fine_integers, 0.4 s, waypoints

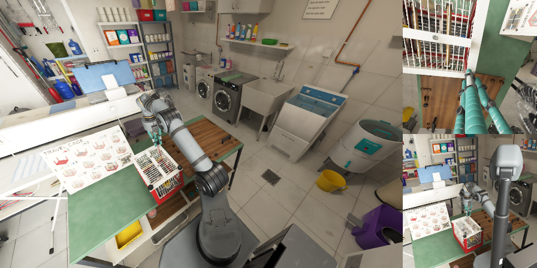R 683 -48 212, 0 0 -100, 58 81 0, 24. Base. Camera 6 117 848, 59 -47 -66, -62 -78 0
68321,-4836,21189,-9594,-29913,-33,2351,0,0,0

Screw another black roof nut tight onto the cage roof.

68347,-4819,21193,-12667,-28747,-31,27,0,0,0
